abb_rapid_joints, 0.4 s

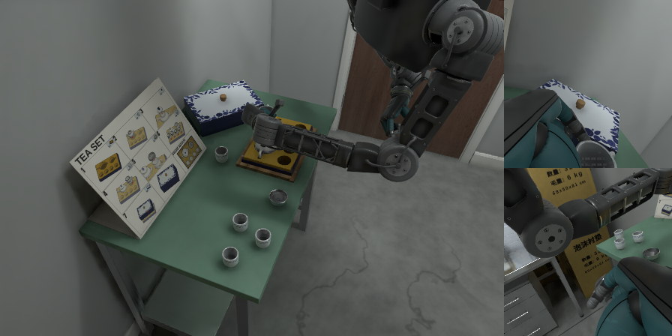R joints -39 23 -76 122 -70 -38 109, 31 165 170, -3 79 -61, 100 4 0, 39, tips 15 10 124, 15 84 126, 6 43 74, -10 40 66. L joints 23 11 -47 86 83 -63 -3, 362 -138 162, -69 -49 -53, -58 82 -1, 30, tips 15 -15 124, 15 -77 126, 6 -45 63, -10 -43 56. Torso joints 475. Base. Camera 810 802 970, -27 -64 -72, -92 40 0
T_ROB_R: MoveAbsJ [-38.7,22.7,-75.5,122.2,-69.7,-38.0,109.4], vmax, fine, tool0;
T_ROB_R: g_MoveTo 39.0;
T_ROB_R: Set_thumb [15.1,9.8,124.2];
T_ROB_R: Set_index [15.1,84.1,125.6];
T_ROB_R: Set_middle [6.1,43.5,74.0];
T_ROB_R: Set_ring [-10.2,40.4,65.7];
T_ROB_L: MoveAbsJ [22.6,10.9,-47.2,85.7,83.2,-63.2,-2.6], vmax, fine, tool0;
T_ROB_L: g_MoveTo 30.3;
T_ROB_L: Set_thumb [15.0,-15.5,124.5];
T_ROB_L: Set_index [15.1,-77.1,125.6];
T_ROB_L: Set_middle [6.2,-44.5,63.1];
T_ROB_L: Set_ring [-10.0,-43.5,55.5];
Set_torso [475.0];
Set_base [0.0,0.0,0.0];

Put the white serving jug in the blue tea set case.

T_ROB_R: MoveAbsJ [-38.7,22.7,-75.5,122.2,-69.6,-38.0,109.4], vmax, fine, tool0;
T_ROB_R: Set_thumb [15.1,9.9,124.2];
T_ROB_R: Set_index [15.2,83.9,125.6];
T_ROB_R: Set_middle [6.1,43.6,73.8];
T_ROB_R: Set_ring [-10.2,40.2,65.3];
T_ROB_L: MoveAbsJ [24.2,2.8,-53.4,74.0,85.2,-67.8,-13.5], vmax, fine, tool0;
T_ROB_L: g_MoveTo 14.9;
T_ROB_L: Set_thumb [17.3,-38.6,120.3];
T_ROB_L: Set_index [16.9,-54.1,120.6];
T_ROB_L: Set_middle [6.2,-44.6,63.1];
T_ROB_L: Set_ring [-10.0,-43.5,55.4];
Set_base [-0.1,-0.2,0.0];
